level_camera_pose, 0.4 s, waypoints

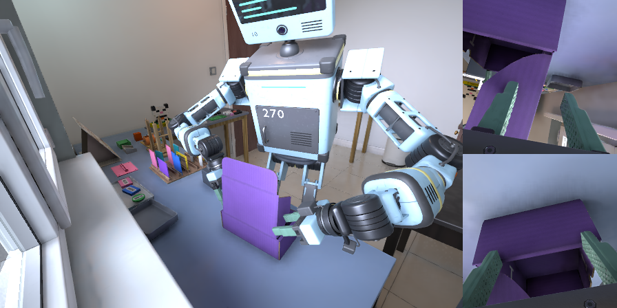R -24 468 647, 35 89 -31, 66 0 75, 90. L 110 412 435, -62 56 55, -66 1 -75, 49. Base. Camera 552, -3 41 91, 100 7 0
R494617412535589469566500575090 L527603359438556555434501425049 B500500500

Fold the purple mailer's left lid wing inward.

R494620412533589470566501575090 L519603366438556554435501424009
